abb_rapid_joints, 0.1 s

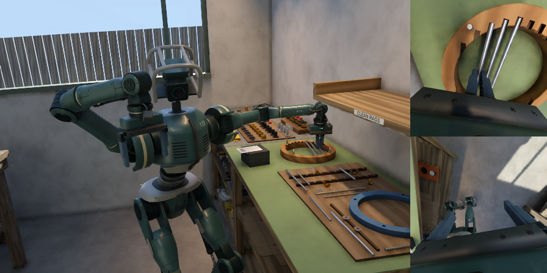R joints -14 133 38 94 -47 101 -152, 383 -323 315, 0 0 -100, 0 -100 0, 110. L joints 105 105 -96 68 -97 96 -77, 213 733 44, -1 1 -100, -64 -77 0, 7. Torso joints 317. Base. Camera 1203 -693 623, -78 55 -28, 59 80 -7
T_ROB_R: MoveAbsJ [-14.2,132.9,37.7,93.8,-46.6,101.2,-151.7], vmax, fine, tool0;
T_ROB_R: g_MoveTo 110.0;
T_ROB_L: MoveAbsJ [104.6,105.0,-96.3,67.8,-97.4,96.1,-77.0], vmax, fine, tool0;
T_ROB_L: g_MoveTo 6.9;
Set_torso [316.6];
Set_base [0.0,0.0,0.0];

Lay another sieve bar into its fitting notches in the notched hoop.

T_ROB_L: MoveAbsJ [104.8,105.3,-96.8,67.2,-96.3,95.4,-77.7], vmax, fine, tool0;
T_ROB_L: g_MoveTo 0.0;
Set_base [0.2,-0.1,0.0];
